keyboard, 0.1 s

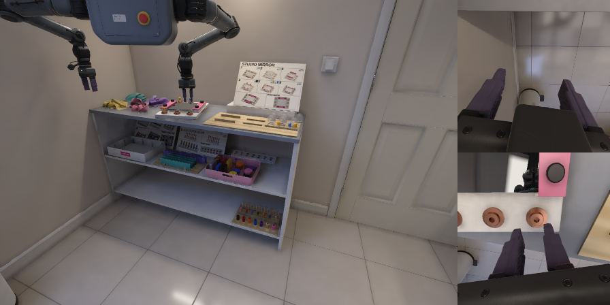R -247 303 1367, 0 100 0, 100 0 5, 29. L -851 248 1394, 0 100 0, 86 0 -52, 76. Base. Camera 1239, 0 44 90, 100 -1 0

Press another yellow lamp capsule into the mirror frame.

R> d24 s4 q2
